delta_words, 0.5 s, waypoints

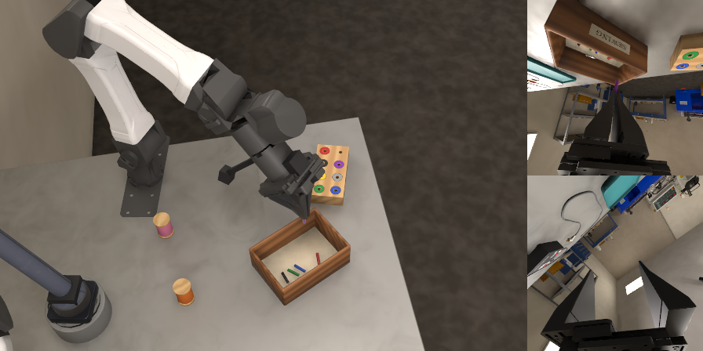R -139 882 153, 96 14 22, -13 -46 88, 75. L -12 909 616, 55 74 -39, 58 -1 82, 3. Camera 1009, -7 79 61, 100 8 0

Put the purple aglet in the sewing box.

L left 18 down 12 near 31 tipaway 1 cw 4 tipleft 1 close 3
